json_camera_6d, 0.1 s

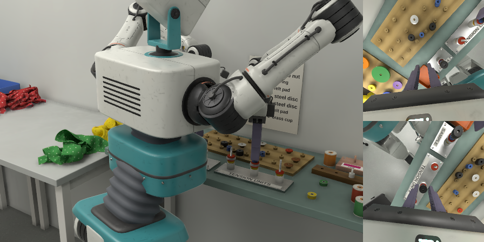R 221 97 1276, -1 94 33, 23 -32 92, 34. L 56 34 1431, 0 95 33, 23 32 -92, 26. Base. Camera 585, 0 -95 -33
{"right": {"position": [0.221, 0.097, 1.276], "rotation": [-0.974, -0.082, 0.210, 0.225, -0.320, 0.920], "gripper": 0.034}, "left": {"position": [0.056, 0.034, 1.431], "rotation": [0.972, -0.074, 0.222, 0.234, 0.318, -0.919], "gripper": 0.026}, "base": [0.000, 0.000, 0.000]}

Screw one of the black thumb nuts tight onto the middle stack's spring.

{"right": {"position": [0.221, 0.097, 1.276], "rotation": [-0.961, 0.089, -0.261, -0.275, -0.320, 0.907], "gripper": 0.034}, "left": {"position": [0.056, 0.034, 1.431], "rotation": [0.972, -0.074, 0.222, 0.234, 0.318, -0.919], "gripper": 0.026}, "base": [0.000, 0.000, 0.000]}
